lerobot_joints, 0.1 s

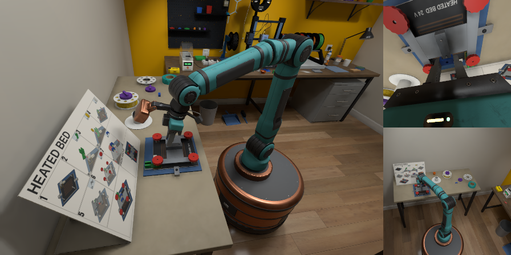R joints -39 -1 105 -5 63 23, 564 379 77, 23 8 -97, -29 96 1, 30. Camera 424 907 563, 8 -79 -61, -99 -14 6
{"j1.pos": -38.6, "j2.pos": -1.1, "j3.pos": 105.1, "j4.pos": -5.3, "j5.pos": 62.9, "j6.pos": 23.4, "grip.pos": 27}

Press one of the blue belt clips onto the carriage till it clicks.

{"j1.pos": -38.5, "j2.pos": -0.8, "j3.pos": 105.2, "j4.pos": -5.3, "j5.pos": 62.5, "j6.pos": 23.3, "grip.pos": 18}
